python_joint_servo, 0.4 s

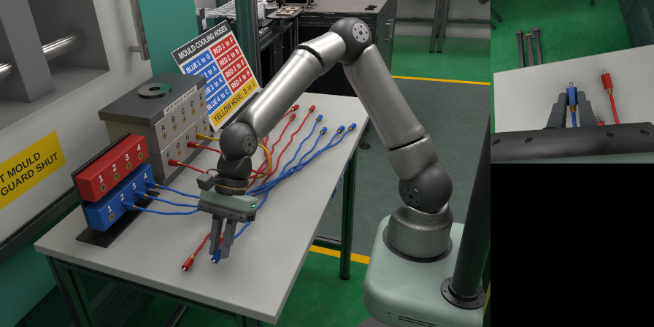R joints 29 34 82 113 -24 38 -24, 406 349 43, 5 50 -86, 99 -11 0, 16. Torso joints 349. Base. Camera 47 943 664, 37 -77 -52, -92 -39 -8
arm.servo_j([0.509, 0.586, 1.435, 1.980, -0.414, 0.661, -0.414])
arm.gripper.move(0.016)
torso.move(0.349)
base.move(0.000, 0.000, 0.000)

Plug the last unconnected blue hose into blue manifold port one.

arm.servo_j([0.518, 0.405, 1.394, 1.932, -0.329, 0.650, -0.192])
arm.gripper.move(0.000)
